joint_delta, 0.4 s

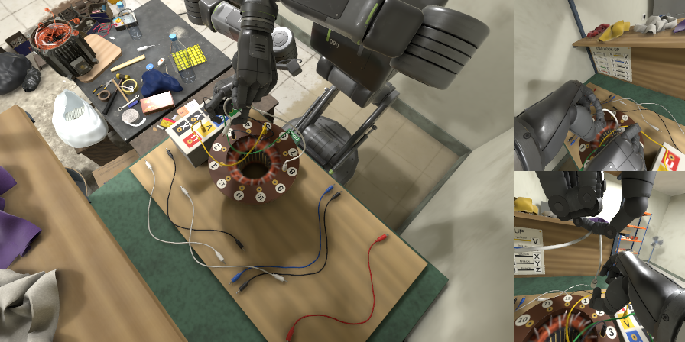R joints 97 24 -83 120 23 -100 118, 528 -14 287, 63 29 -72, 76 -44 48, 14, tips 18 26 106, 17 67 108, 6 43 74, -10 40 66, -21 39 59. L joints 135 6 -99 85 82 -108 134, 510 18 388, 40 -5 -91, -49 -85 -17, 0, tips 18 -40 107, 20 -51 108, 6 -45 63, -10 -43 56, -22 -42 51. Torso joints 261. Base. Camera 687 294 832, -23 -29 -93, -74 67 -2

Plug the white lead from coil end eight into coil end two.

R500481501480498500498499t500501500i500500500m500500500r500500499l500500500 L500500500501500500500501t501483488i503516488m500500500r500500500l500500500 B500500500
